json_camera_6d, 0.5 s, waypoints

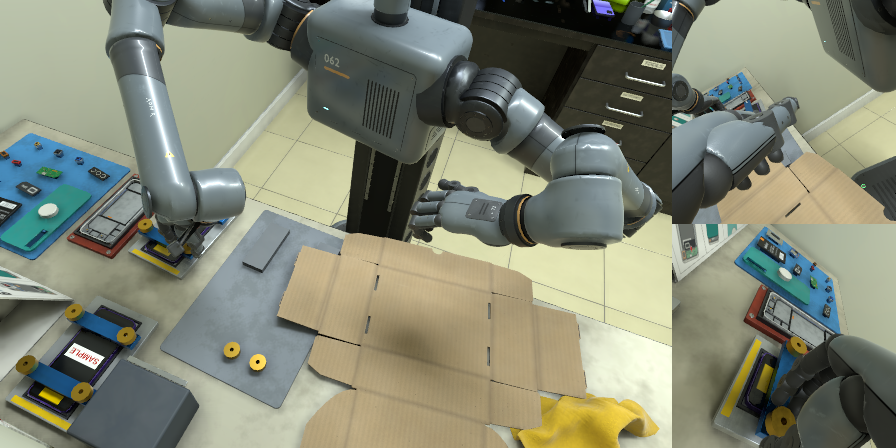R -277 40 786, -5 63 78, -82 -47 33, 28, tips 17 24 124, 26 69 125, 6 70 125, -13 41 67. L 184 16 666, -3 44 90, 87 45 -19, 0, tips 67 -95 79, 27 -81 105, 6 -85 111, -16 -79 106. Camera 1516, 5 -64 -77
{"right": {"position": [-0.277, 0.040, 0.786], "rotation": [-0.568, 0.624, -0.537, -0.822, -0.466, 0.328], "gripper": 0.028, "thumb": [0.017, 0.024, 0.124], "index": [0.026, 0.069, 0.125], "middle": [0.006, 0.070, 0.125], "ring": [-0.013, 0.041, 0.067]}, "left": {"position": [0.184, 0.016, 0.666], "rotation": [0.490, -0.775, 0.399, 0.871, 0.451, -0.193], "gripper": 0.000, "thumb": [0.067, -0.095, 0.079], "index": [0.027, -0.081, 0.105], "middle": [0.006, -0.085, 0.111], "ring": [-0.016, -0.079, 0.106]}}

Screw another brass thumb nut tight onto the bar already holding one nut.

{"right": {"position": [-0.275, 0.040, 0.786], "rotation": [0.392, 0.728, -0.563, -0.919, 0.278, -0.281], "gripper": 0.018, "thumb": [0.017, 0.029, 0.124], "index": [0.025, 0.063, 0.125], "middle": [0.006, 0.064, 0.125], "ring": [-0.013, 0.041, 0.066]}, "left": {"position": [0.183, 0.015, 0.667], "rotation": [0.491, -0.774, 0.400, 0.871, 0.453, -0.192], "gripper": 0.000, "thumb": [0.067, -0.095, 0.079], "index": [0.028, -0.081, 0.105], "middle": [0.006, -0.085, 0.111], "ring": [-0.016, -0.078, 0.106]}}
